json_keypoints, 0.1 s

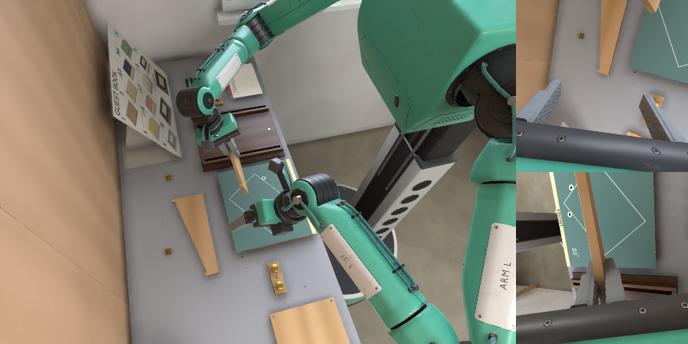R 465 -72 190, -39 21 -90, 92 5 -39, 9. L 472 181 260, 48 -19 -86, -88 -6 -48, 98. Base. Camera 577 490 1019, -17 -50 -85, -97 26 4
{"right": {"points": [511.5, -97.6, 297.7, 451.7, -72.7, 195.6, 478.2, -71.2, 184.5]}, "left": {"points": [414.1, 203.6, 363.2, 419.6, 177.0, 232.2, 523.4, 184.2, 288.5]}, "base": [0.0, 0.0, 0.000]}

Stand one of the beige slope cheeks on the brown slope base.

{"right": {"points": [503.6, -99.7, 296.0, 449.4, -82.1, 189.9, 468.0, -78.0, 183.0]}, "left": {"points": [423.6, 216.4, 364.7, 423.7, 193.0, 233.0, 529.1, 213.6, 282.6]}, "base": [-0.1, -0.1, 0.000]}
